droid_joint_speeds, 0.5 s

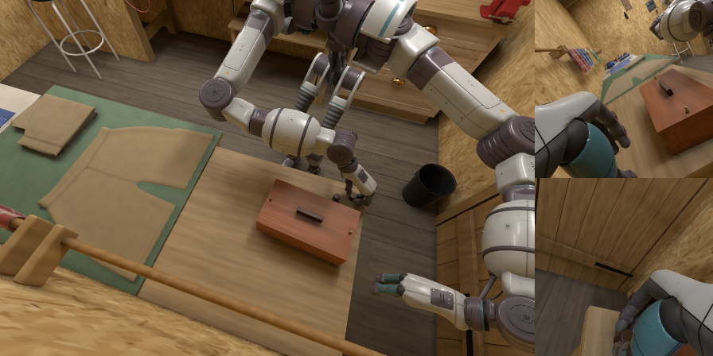R joints 103 -3 -93 102 58 -57 23, 439 397 826, 0 0 -100, 7 100 0, 14, tips 22 40 153, 30 73 154, 6 76 154. L joints 109 71 -78 62 138 -83 -84, 728 590 978, 7 -25 -97, -31 92 -26, 35, tips 21 -30 154, 30 -85 155, 6 -86 155. Torso joints 396. Camera 974 356 1690, -40 -27 -88, -59 81 2

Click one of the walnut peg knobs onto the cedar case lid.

[0.01, 0.00, 0.01, 0.01, 0.01, -0.01, 0.00, 1.00, 0.001, 0.007, -0.004, 0.000, -0.004, -0.002, 0.000, -0.002, 0.000, 0.00, 0.00, 0.00, 0.00, 0.00, 0.00, 0.00, 0.71, 0.000, 0.000, 0.000, 0.000, 0.000, 0.000, 0.000, 0.000, 0.000, 0.000]
